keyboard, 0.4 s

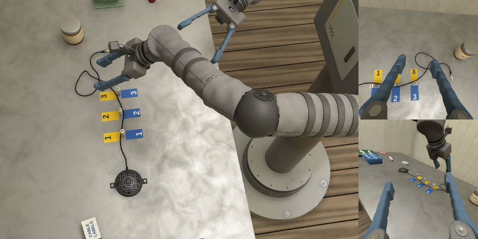R 106 1109 718, -65 7 -76, -72 -37 58, 124. L -170 1133 619, -72 70 2, 2 0 100, 62. Camera 1271, 4 92 39, 100 -4 0

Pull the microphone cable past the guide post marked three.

L> d16 r9 s7 z56
